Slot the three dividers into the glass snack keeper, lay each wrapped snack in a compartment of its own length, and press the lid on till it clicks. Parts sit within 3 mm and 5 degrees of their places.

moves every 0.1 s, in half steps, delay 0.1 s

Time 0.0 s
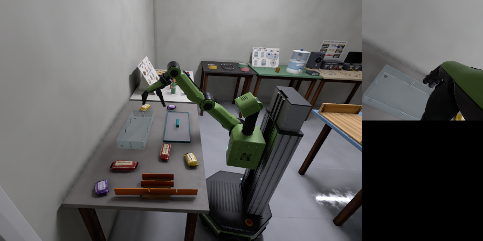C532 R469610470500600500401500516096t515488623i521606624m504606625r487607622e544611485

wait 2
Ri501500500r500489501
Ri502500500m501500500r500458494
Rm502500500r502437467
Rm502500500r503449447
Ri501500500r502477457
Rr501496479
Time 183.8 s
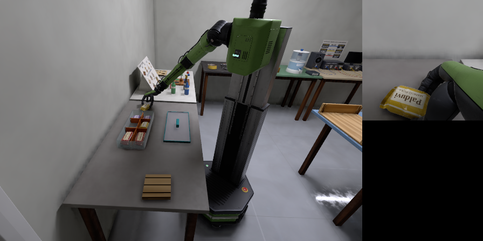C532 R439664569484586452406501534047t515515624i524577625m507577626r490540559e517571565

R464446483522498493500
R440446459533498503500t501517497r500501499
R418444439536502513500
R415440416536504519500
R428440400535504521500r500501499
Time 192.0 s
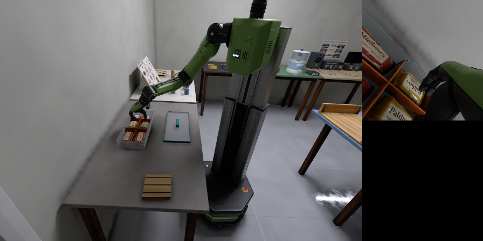C532 R441649494510596527401509506054t515512625i523581626m507581625r490540566e513592533

R527488491456502527500t500504500i500494500m500495500r500500501
R540496483446500521500i500495500m500495500r500500501
R547500475440498514500t499504500i500496500m500496500r500500501
R553502470439498505500t500501500
R558502470437496497500t500506499i500496500m500497499r500500499
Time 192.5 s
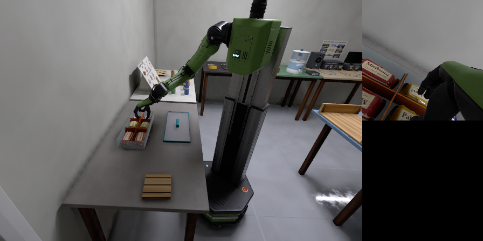C532 R447646490490599487401491508040t515519625i523574625m507574625r490540566e520585553

R561502473437494492500t500502500i500497500m500498500
R564500476439494486500t500505499i500498500m500498500
R567500479442492483500t499500500
R569498485445490482500t500499500r500500501
R561498490455490484500
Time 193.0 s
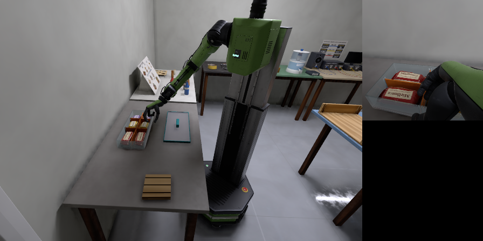C532 R462645481498581441400502506033t515524624i523571625m507571625r490540565e528578565

R546498495468494488500
R527498497483496494500
hold
hold
hold
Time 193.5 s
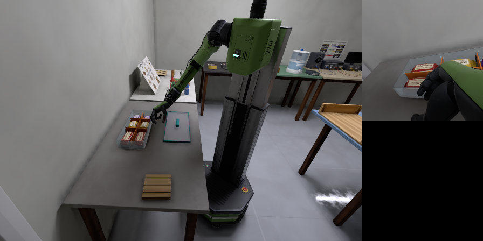C532 R474644478509559420401513498034t515522624i523571625m507571625r490540566e533577568

hold
R502500501 B500500498
B500500489
B501500471
R499500502 B501500453
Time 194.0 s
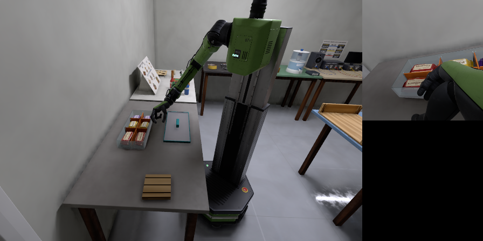C532 R474644481508560420401513500034t515522624i523571625m507571625r490540566e533576569

B500500444
B500500445
B500500453
B499500470
hold
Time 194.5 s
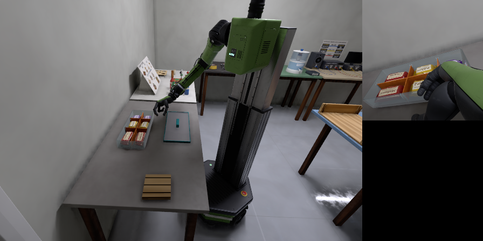C532 R474644503493560420402513518034t515522624i523571625m507571625r490540566e548576578

hold
R501500498
hold
hold
hold
